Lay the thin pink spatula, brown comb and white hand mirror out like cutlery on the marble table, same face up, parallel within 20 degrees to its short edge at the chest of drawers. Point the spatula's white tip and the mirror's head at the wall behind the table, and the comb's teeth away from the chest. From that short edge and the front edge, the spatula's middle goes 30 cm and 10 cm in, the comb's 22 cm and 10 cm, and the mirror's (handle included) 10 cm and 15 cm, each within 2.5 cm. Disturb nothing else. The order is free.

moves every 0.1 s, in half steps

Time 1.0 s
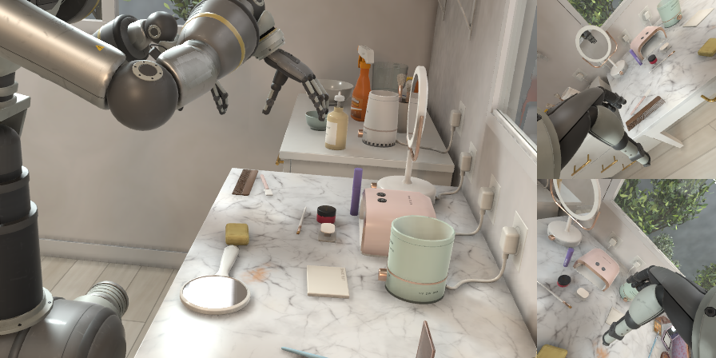C520 R515570533500600500599500488081t513490603i518589604m503590605r489590602l476588586e460550466 L466591616500600500401500512081t513510603i518411604m503411605r489410602l476412586e373572644

hold
Lm500501500
Li498500500m500516499r500509501l500502501
Li497500500m500537488r500536496l502520506
Li496500500m501547468r502554473l505545497
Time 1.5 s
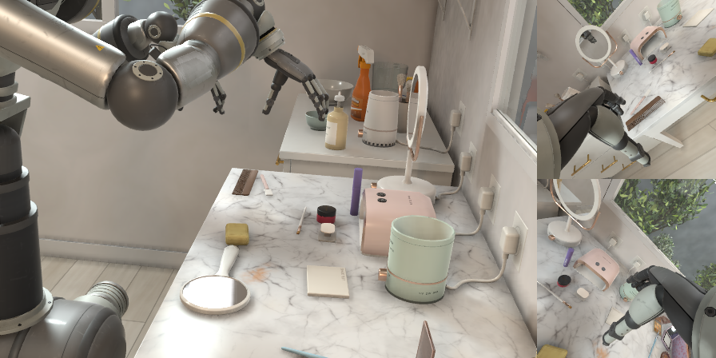C520 R515570533500600500599500488081t513490603i518589604m503590605r489590602l476588586e460550466 L466591616500600500401500512073t513510603i515411604m503438599r489434602l478424591e373572644

Li497500500m502535463r502544457l506552473
Lr502520462l504533460
hold
Lm500501494l500500488
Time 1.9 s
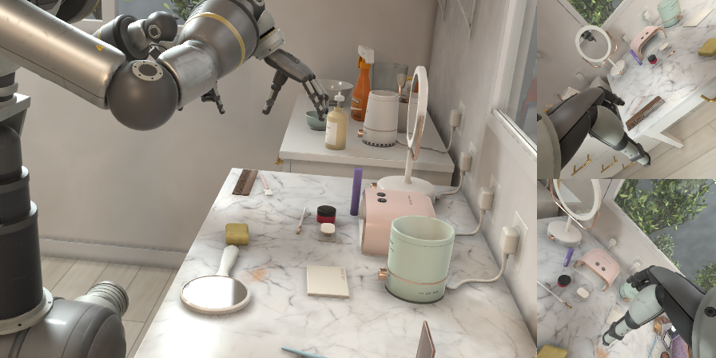C520 R515570533500600500599500488081t513490603i518589604m503590605r489590602l476588586e460550466 L466591616500600500401500512061t513511603i513411604m505463567r491467560l482468554e373572644

Lr500500496l500499496
R498500488 L508506500t500497501i500503501m500500497
R497500468 L520516497t500493501i500507501
R494500440 L540530495500494500500t500491499i499510498
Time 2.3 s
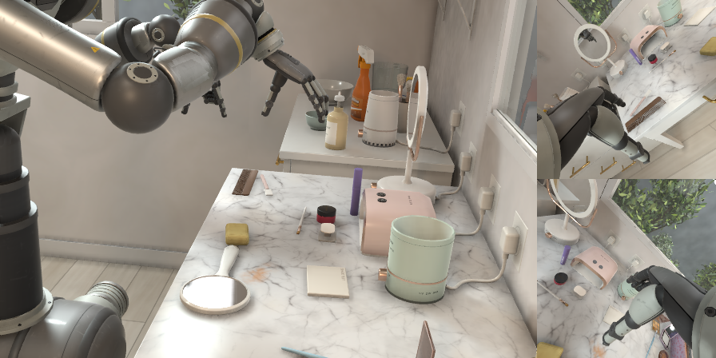C520 R515569528500600500599500488081t513490603i518589604m503590605r489590602l476588586e459550463 L469594616500600500401500511053t513506604i513417605m505464563r491467556l482467550e375573644

R489500412 L562546492500490500500t500490494i500510493
R487502396 L574556490500488500500t500489489i500509489
R487502390e451496412 L578560490500486500500t500489488i500509489
R487500392e447488414 L576562492500486498500t500490491i500509493
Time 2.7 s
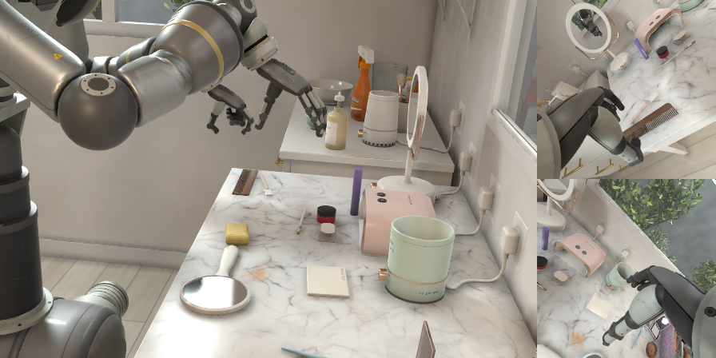C520 R512570505500600500599500488081t513490603i518589604m503590605r489590602l476588586e450551445 L486606614500600500400500501032t513492593i513430593m505464563r491467556l482467550e388579641

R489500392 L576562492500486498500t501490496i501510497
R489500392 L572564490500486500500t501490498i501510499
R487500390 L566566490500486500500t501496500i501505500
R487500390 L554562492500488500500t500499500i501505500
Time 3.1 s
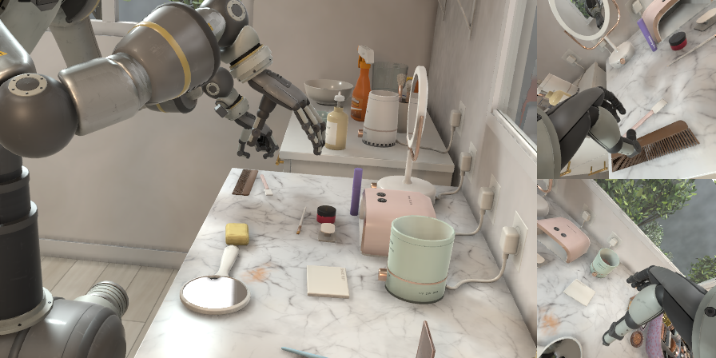C520 R509570480500600500599500488081t513490603i518589604m503590605r489590602l476588586e436549428 L501621612499600500400499491018t514482591i514440591m505464563r491467556l482467550e401587632

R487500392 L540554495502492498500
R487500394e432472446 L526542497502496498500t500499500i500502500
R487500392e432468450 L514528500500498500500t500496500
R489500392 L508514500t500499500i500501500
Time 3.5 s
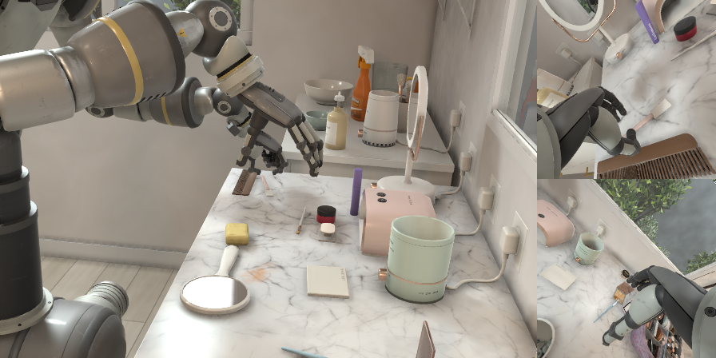C520 R506570456500600500599500488081t513490603i518589604m503590605r489590602l476588586e420543416 L506629612500600500401500488015t514481591i514443592m505464563r491467556l482467550e406590627

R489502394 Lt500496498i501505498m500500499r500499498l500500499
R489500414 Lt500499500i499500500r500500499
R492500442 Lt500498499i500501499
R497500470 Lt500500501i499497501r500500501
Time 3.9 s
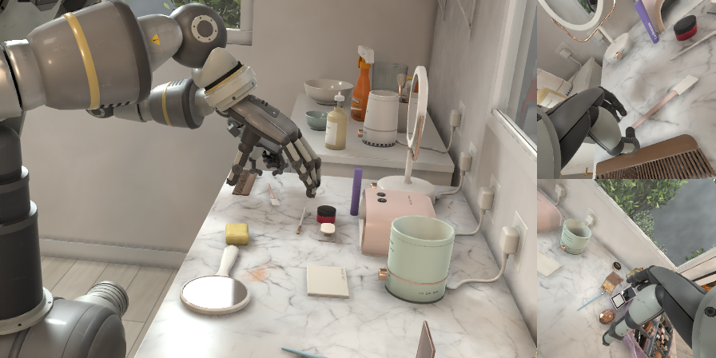C520 R504570440500600500599500488081t513490603i518589604m503590605r489590602l476588586e410538410 L506629611500600500401500488012t514479590i514444591m505464562r492467555l482467550e407590627

R500500490 Lm500500501l500500501
hold
hold
L502498488
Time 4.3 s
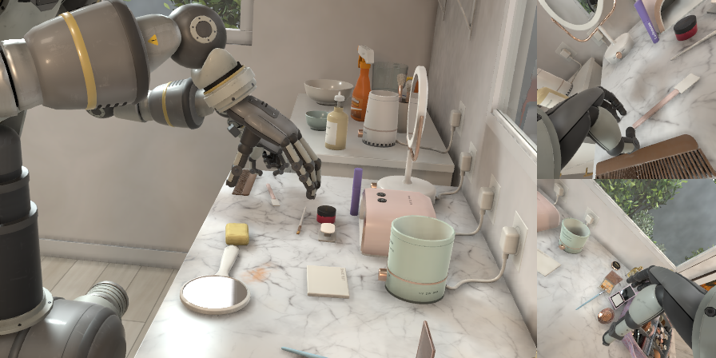C520 R504570439500600500599500488081t513490603i518589604m503590605r489590602l476588586e409538410 L506629611500600500401500488013t514479591i514442592m505464563r492466556l482467550e407590627

L505498474
L511498458500498500500
L512498446
L512500448
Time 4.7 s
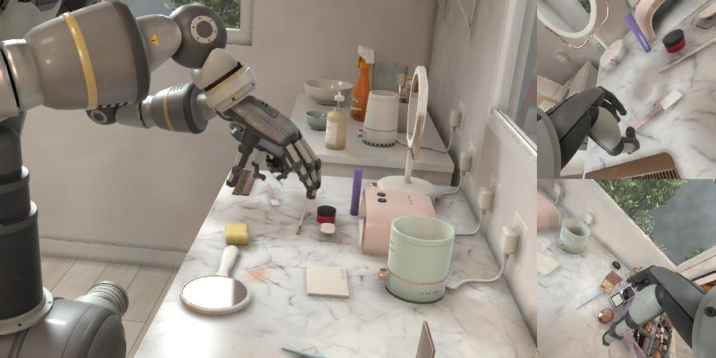C520 R504570439500600500599500488081t513490603i518589604m503590605r489590602l476588586e409538410 L508629603500600500401500487013t514479591i514442592m505464563r492466556l482467550e410593621

L511502456
L505504470500498500500
L503504484
L502502494
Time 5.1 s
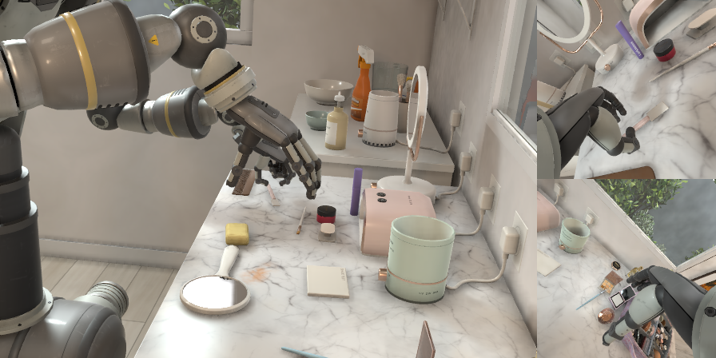C520 R504570439500600500599500488081t513490603i518589604m503590605r489590602l476588586e409538410 L510629596500600500401500486013t514479591i514442592m505464563r492466556l482467550e412594616

hold
hold
L500510500
L500522500
L500530500
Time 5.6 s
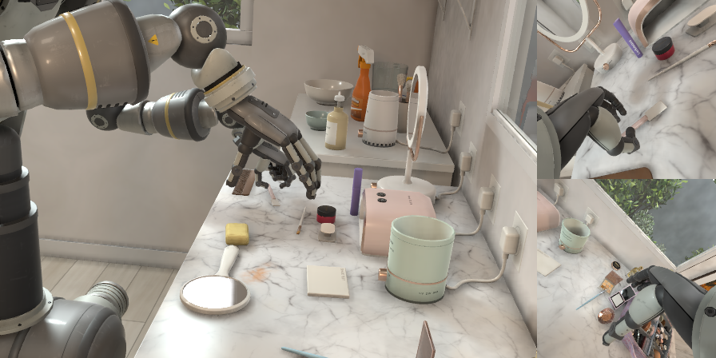C520 R504570439500600500599500488081t513490603i518589604m503590605r489590602l476588586e409538410 L510632596500600500401500486013t514479591i514442592m505464563r492466556l482467550e412595616

L500532500
L500526498
L502514498
L500506500
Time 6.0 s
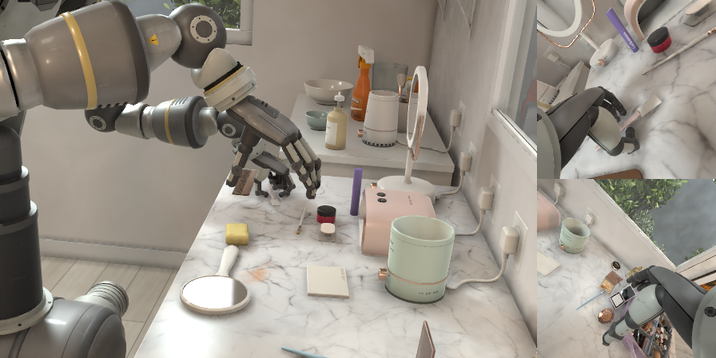C520 R504570439500600500599500488081t513490603i518589604m503590605r489590602l476588586e409538410 L510636595500600500401500486013t514479591i514443591m505464563r492466556l482467550e411595615

hold
Li500500501
hold
Lt501498500i500501501
Lt501495500i501504501
hold
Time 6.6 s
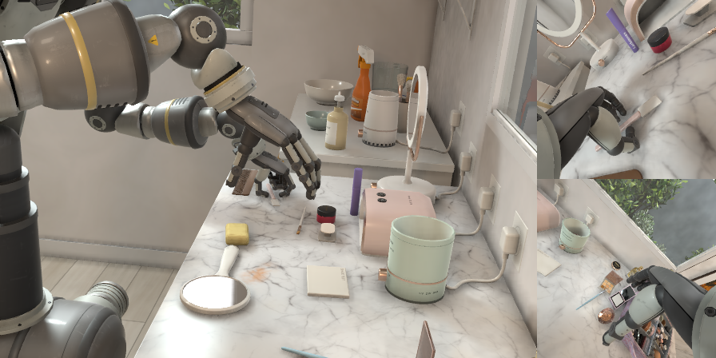C520 R504570439500600500599500488081t513490603i518589604m503590605r489590602l476588586e409538410 L510636595500600500401500486012t514478590i514443591m505464563r492466556l482467550e411595615

Li500504501
Lt500498500i500504500
Li500505500
Lt500498500
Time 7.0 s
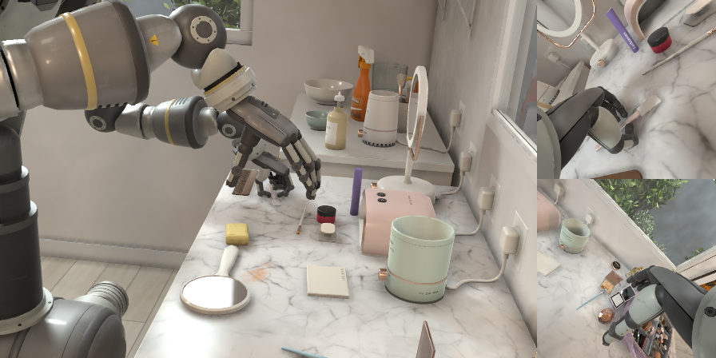C520 R504570439500600500599500488081t513490603i518589604m503590605r489590602l476588586e409538410 L510637595500600500401500486005t515474590i515448591m505464563r492466556l482467550e411595615

Lt500498500i501504501
Lt500497500i501504501
Lt500497500i500504501
Lt500501500i500501500
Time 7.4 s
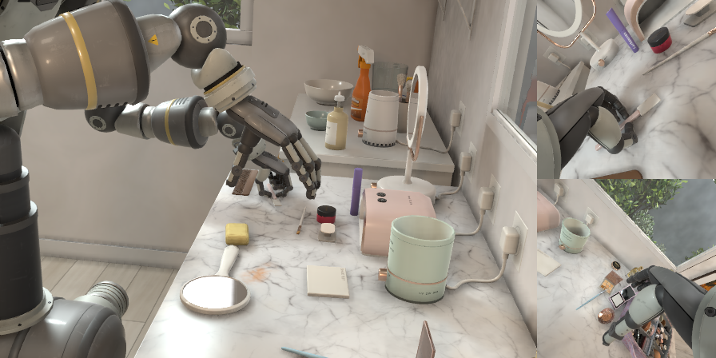C520 R504570439500600500599500488081t513490603i518589604m503590605r489590602l476588586e409538410 L510636595500600500401500486001t515472591i516452591m505464563r492466556l482467550e411595615

Lt500499499i500501499m500500499r500500499l501500499
Lt500497498i500503498m500500497r500500497l501500498
hold
Lt500496499m500500497l501500498
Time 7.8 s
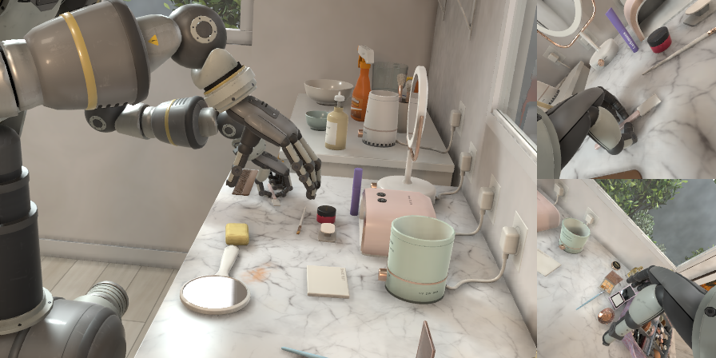C520 R504570439500600500599500488081t513490603i518589604m503590605r489590602l476588586e409538410 L510637595500600500401500486001t514471590i516453590m505463560r492466554l482467549e411595615

Lm500500497r500500498l500500498
Lr500500498
L498502500m500500497r500500498l500500498
L498496502
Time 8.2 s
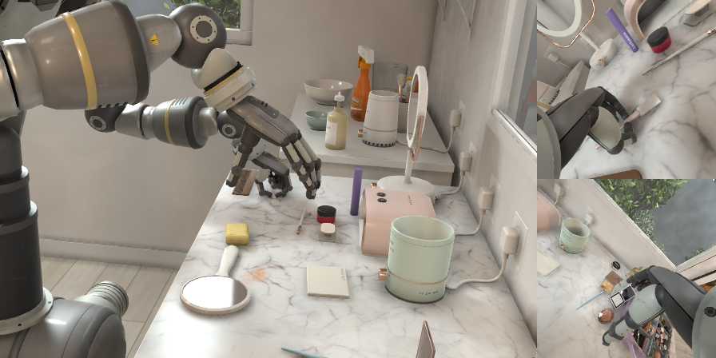C520 R504570439500600500599500488081t513490603i518589604m503590605r489590602l476588586e409538410 L510637595500600500401500486000t514471590i516453591m505463558r492466552l482467547e411595615

L498488502t501497499i501504499m500500498r500500498l501499498
L500482500
L502480500
L502486500t500496498m500499499r500499499l500499499
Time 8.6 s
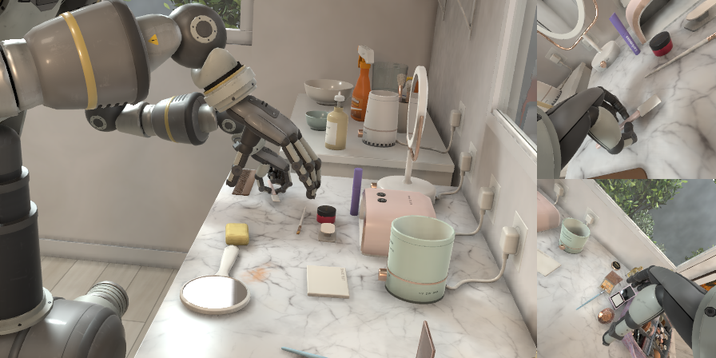C520 R504570439500600500599500488081t513490603i518589604m503590605r489590602l476588586e409538410 L510634595500600500401500486000t515471590i516453591m505463555r492466550l483466545e412595615

hold
hold
L496500490500494500500
L493500482500488500500t501496499i500504498r500499499
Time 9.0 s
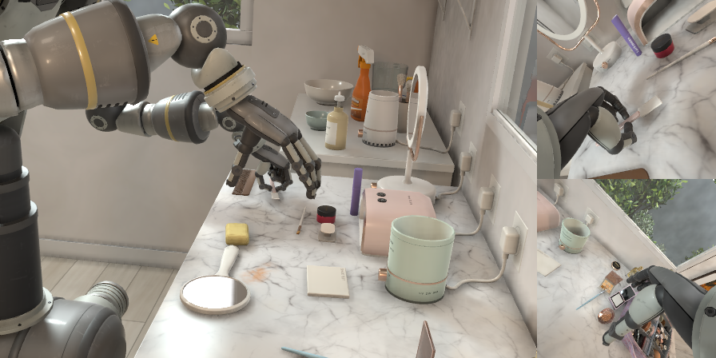C520 R504570439500600500599500488081t513490603i518589604m503590605r489590602l476588586e409538410 L510633595500600500401500485000t514471590i516453591m505462554r492466549l482465544e412595614

L493498478500478500500
L493498478500468500500
L493500478500464500500
L493500478500464500500
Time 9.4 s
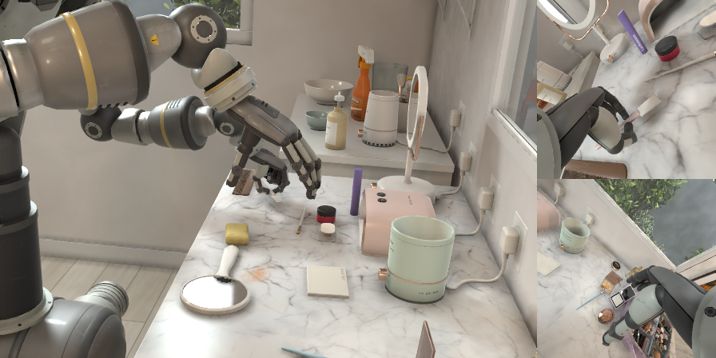C520 R504570439500600500599500488081t513490603i518589604m503590605r489590602l476588586e409538410 L509632591500600500406500466001t515471590i515453591m505462554r492465548l482465544e411598604

L493500478500464500500e509506468
L493502478500464500500e515500480
L495500478502464500500e519498483
L493500476502464500500e526496491
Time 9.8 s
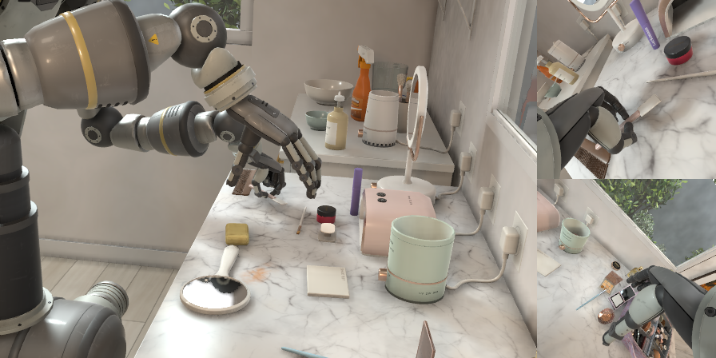C520 R504569439500600500599500488081t513490603i518589604m503590605r489590602l476588586e409538410 L507633586500600500419500442001t515471590i515453591m505462554r492465548l482465544e414599598

L493500478500464500500e528494499
L493500480500464500500e530492499
L493500478500464500500e534492495
L493500478500464502500e527494481
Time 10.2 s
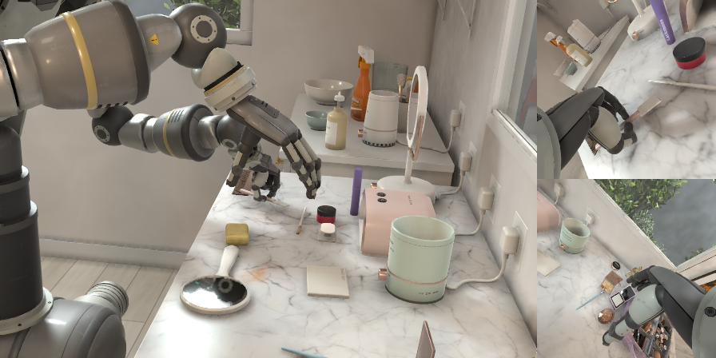C520 R504570439500600500599500488081t513490603i518589604m503590605r489590602l476588586e409538410 L505632580500600500441501419001t515471590i515453591m505462554r492465548l482465544e421598598

L495500478498464500500e521498463
L493500476498464500500
L491500478500464502500
L495500478500464500500
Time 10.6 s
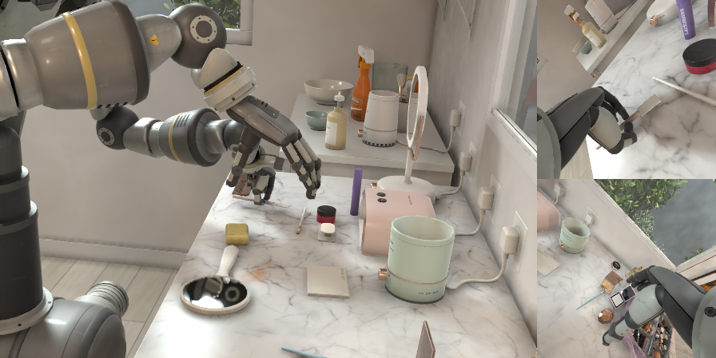C520 R504570439500600500599500488081t513490603i518589604m503590605r489590602l476588586e409538410 L504632576500600500463500407001t515471590i515453591m505462554r492465548l482465544e425597588

L493502474500466500500
L491504470502468500500
L491512468502480500500
L491518470500492500500
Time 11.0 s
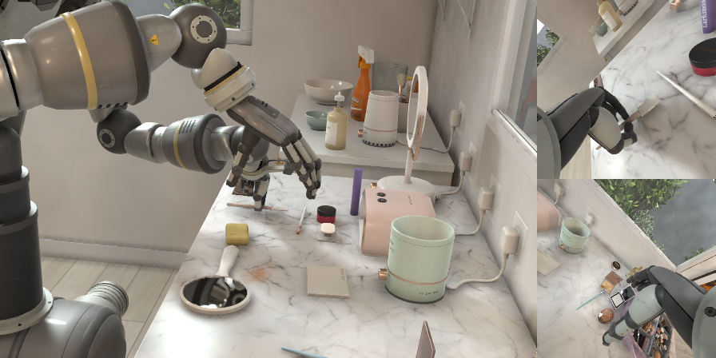C520 R504570439500600500599500488081t513490603i518589604m503590605r489590602l476588586e409538410 L502634569500600501488501401001t515471590i515453591m505462554r492465548l482465544e427596578

R500500500 L493516482
L498512494
hold
hold
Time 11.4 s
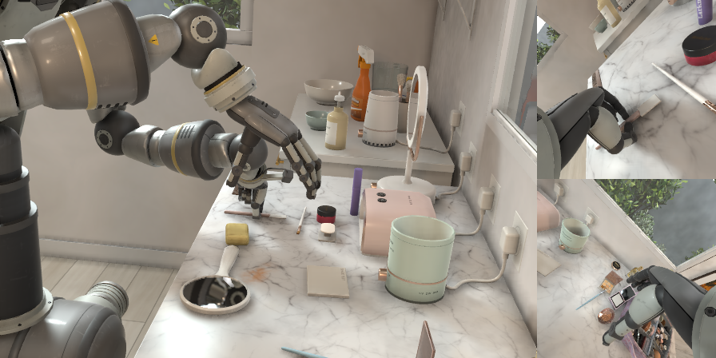C520 R504570439500600500599500488081t513490603i518589604m503590605r489590602l476588586e409538410 L501636566500600500489500401001t515471590i515453591m505462554r492465548l482465544e426596577

hold
L500502500t500498499i500502499
Lt500500499i500501500
Lt500501500i500499500
Lt500501500
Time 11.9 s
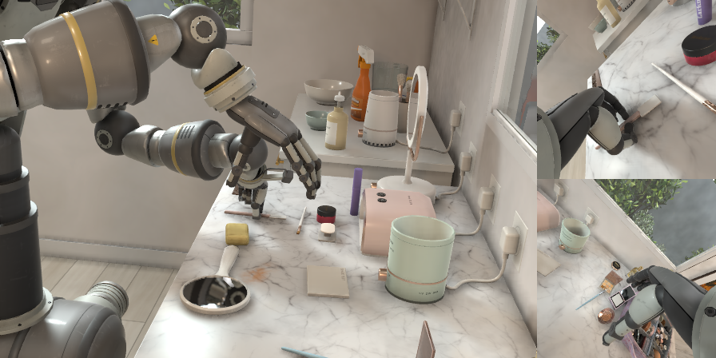C520 R504570439500600500599500488081t513490603i518589604m503590605r489590602l476588586e409538410 L502636566500600500488500401002t514472590i515453591m505462554r492465548l482465544e426596577

Lt500501500i500498500
L500500500t500501500
L500492500t500505500i499494500
L500478502t500508501i498488500m500501504r500500502l500500502
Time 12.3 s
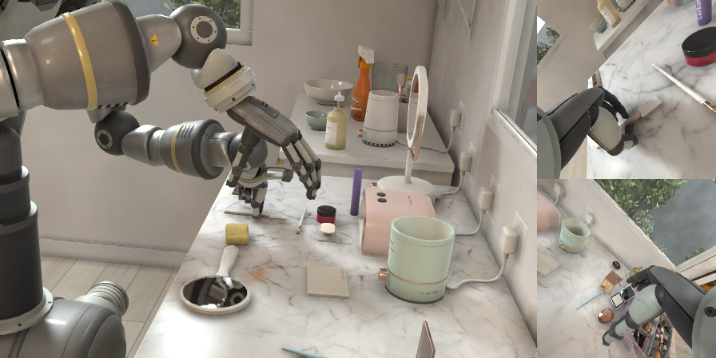C520 R504570439500600500599500488081t513490603i518589604m503590605r489590602l476588586e409538410 L501636566500600500488500401005t514474590i515450591m505462554r492465548l482465544e426596577

L498460508500506500500t499510500i498488500m500500505r500502503l500500503
L498448514500512500500t499511500i499489500m500500505r500501505l500501504
L497456524500522500500t498511500i499490500m500500504e495504542
L495474532500532500500t499511503i499490502r500500503
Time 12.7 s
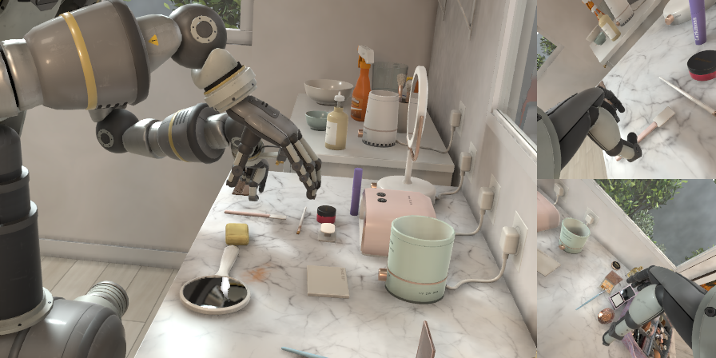C520 R504570439500600500599500488081t513490603i518589604m503590605r489590602l476588586e409538410 L501626571500600500475500403027t513488591i513434592m505463561r492466553l482466548e426597582

L495488538500536500500t499507502l500500501
L495494538500536500500t500503501m500500501r500500502
L495498538500536500500
L495500538500536500500l500501501
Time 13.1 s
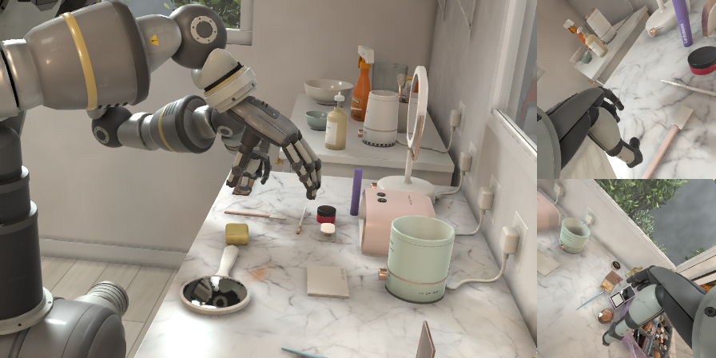C520 R504570439500600500599500488081t513490603i518589604m503590605r489590602l476588586e409538410 L500624578500600500452500412035t513493593i513429593m505463562r492466555l482466549e420598595

L495500538500534500500
L495500540500534500500
L493500540500536500500e476488569
L493500538500536500500e476482571
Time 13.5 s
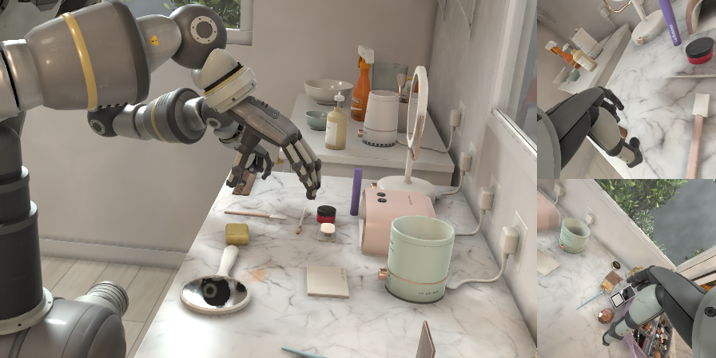C520 R504570439500600500599500488081t513490603i518589604m503590605r489590602l476588586e409538410 L498624588500600500428500431035t513493593i513429593m505463562r492466555l482467550e414596609

L495500538500536500500
L495500538500536500500
L495500538500534500500
L495500540500534500500
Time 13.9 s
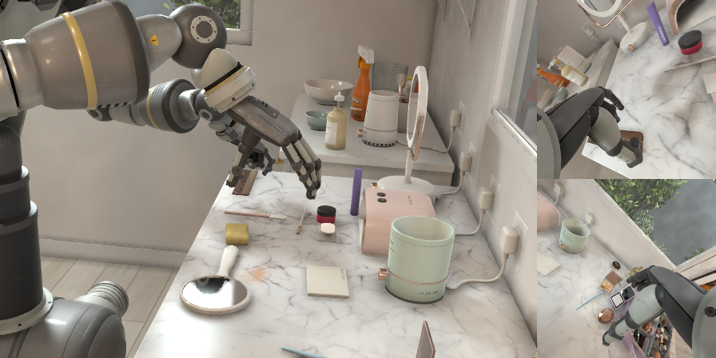C520 R504570439500600500599500488081t513490603i518589604m503590605r489590602l476588586e409538410 L497624596500600501412500453035t513493593i513429593m505463562r492466555l482467550e409591624

L495500540498536500500
L493502538498536500500
L493502538500536500500
L495504538500536500500
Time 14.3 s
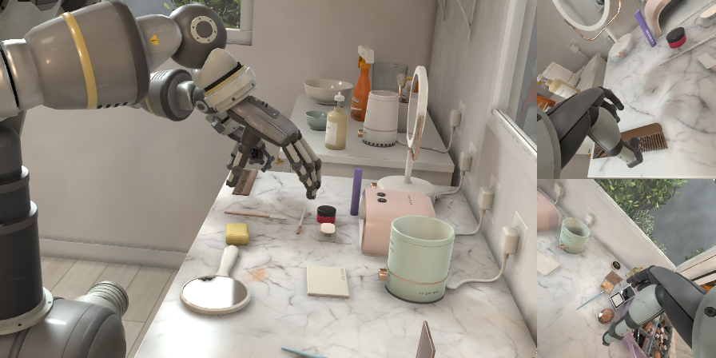C520 R504570439500600500599500488081t513490603i518589604m503590605r489590602l476588586e409538410 L496625604500600500403500476035t513493593i513429593m505463562r492466555l482467550e404582638

L495508538500534500500
L495510538500534500500
L495514540500534500500
L495518540500530500500
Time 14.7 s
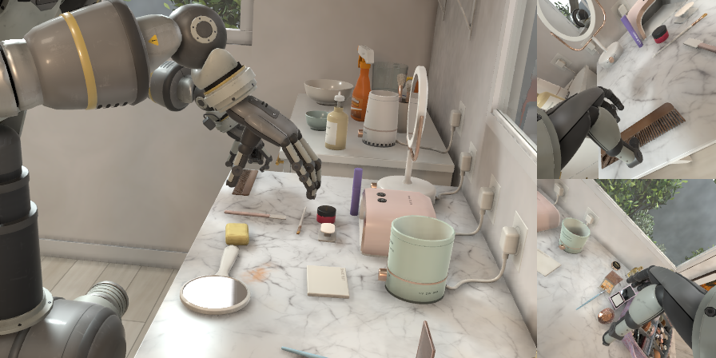C520 R504570439500600500599500488081t513490603i518589604m503590605r489590602l476588586e409538410 L495627613500600500400500503035t513493593i513429593m505463562r492466555l482467550e402571649

L495516532500518500500
L497512520
L498506508500502500500
hold
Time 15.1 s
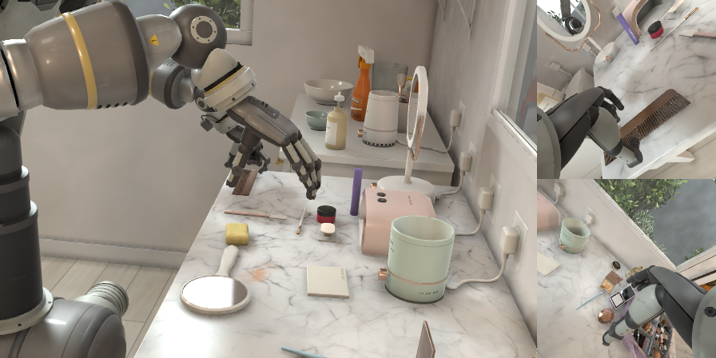C520 R504570439500600500599500488081t513490603i518589604m503590605r489590602l476588586e409538410 L494629617500600500401500512035t513493593i513429593m505463562r492466555l482467550e402567653

hold
L500500500
L500502500
L500510500
L500520500
L500528500
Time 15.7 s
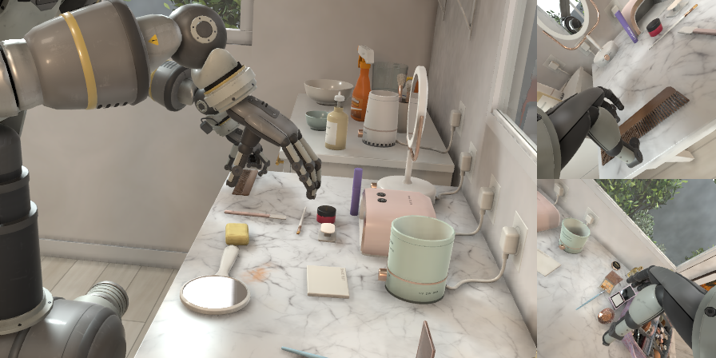C520 R504570439500600500599500488081t513490603i518589604m503590605r489590602l476588586e409538410 L494632617500600500401500512035t513493593i513429593m505463562r492466555l482467550e402568652

L500530502
L500522500
L500514500
hold
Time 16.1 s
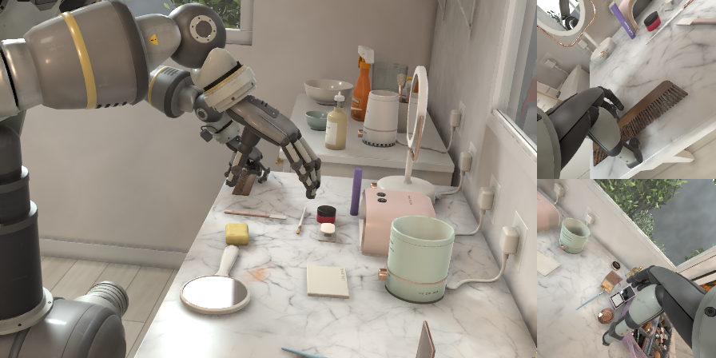C520 R504569439500600500599500488081t513490603i518589604m503590605r489590602l476588586e409538410 L494636618501600500401501512035t513493592i513429593m505463562r492466555l482467550e402570650

Lt501500501
Li500499501
hold
Lt501498499i500501498
Lt501494498i501505498
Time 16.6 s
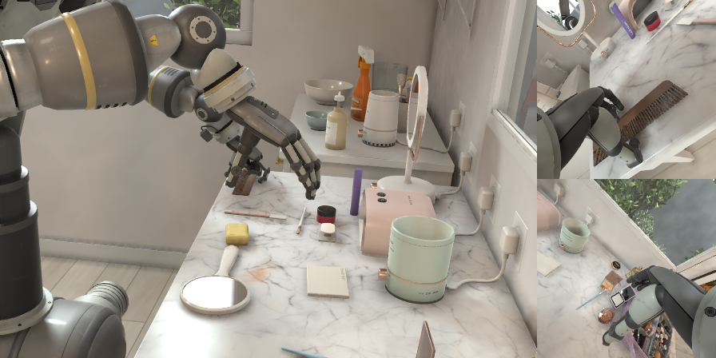C520 R504570439500600500599500488081t513490603i518589604m503590605r489590602l476588586e409538410 L494636618501600500401501512035t513493592i513429593m505463562r492466555l482467550e402570650

hold
Li500505500
Lt500496500i500505500
Lt500495500
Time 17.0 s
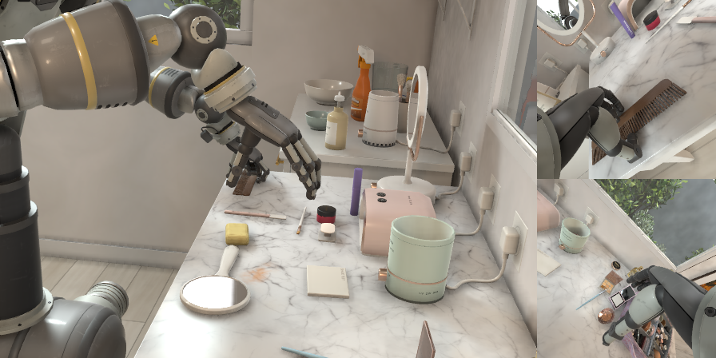C520 R504570439500600500599500488081t513490603i518589604m503590605r489590602l476588586e409538410 L495636618500600500401500512026t513488590i513435591m505463562r492466555l482467550e402570650

Li500505500
Li501505500
Lt501500500i500502500
Lt500498499i500504499m500500498r500500498l501500499
Lm500500497l501500498
Lt500496499i500505499r500500497
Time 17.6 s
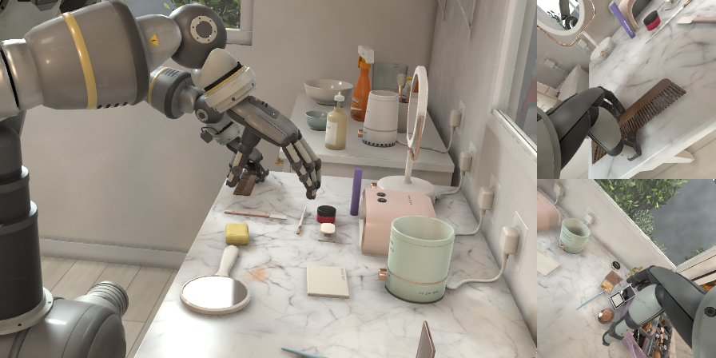C520 R504570439500600500599500488081t513490603i518589604m503590605r489590602l476588586e409538410 L495636618501600500401501512023t513485590i514437591m505463561r492466555l482467549e402570650

Lm500500497l500500498
Lt500497500r500500498l500500498
Lm500500498r500500498
hold
L498496500
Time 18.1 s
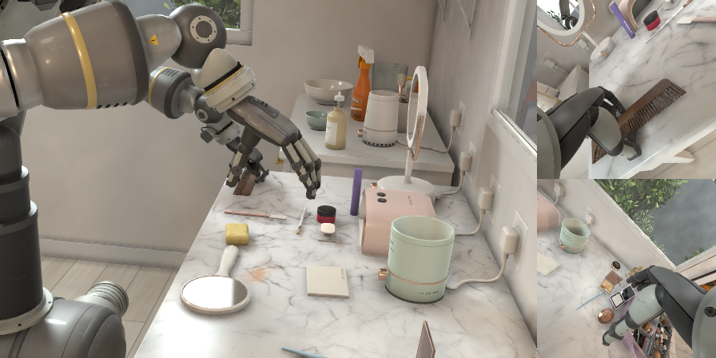C520 R504570439500600500599500488081t513490603i518589604m503590605r489590602l476588586e409538410 L495636618501600500401501512022t513485591i514437591m505463557r492466551l482467546e402570650

L498488500
L498480500t500496499r499499499l500499499
L498478500t500494499i501506499m500500499
L500486500
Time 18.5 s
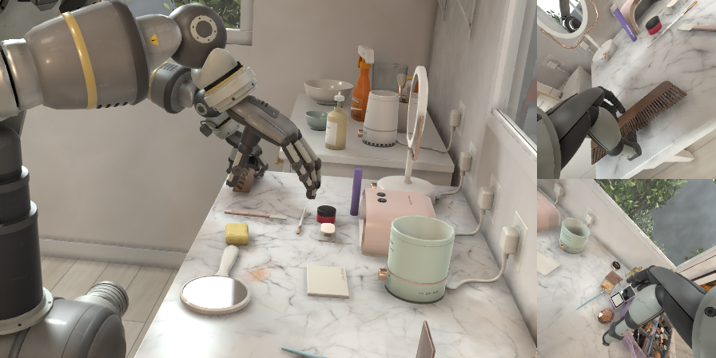C520 R504570439500600500599500488081t513490603i518589604m503590605r489590602l476588586e409538410 L494632618500600500401500512022t513485591i514438592m505463556r491465550l482466545e402568652

Lt500492498i501508498m500500498r500499498l500499498
hold
hold
L502498492500494500500m500499498r500499498
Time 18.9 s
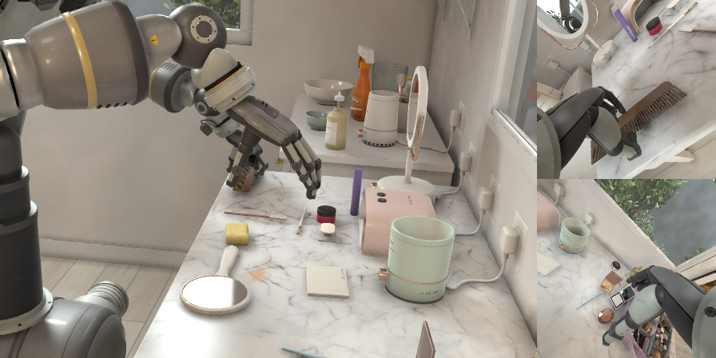C520 R504570439500600500599500488081t513490603i518589604m503590605r489590602l476588586e409538410 L494632617500600500401500511022t513485591i514438592m505463555r492465548l482465544e402568652

L503496484500486500500
L505496480500478500500
L505496478500470500500
L505498478500464500500
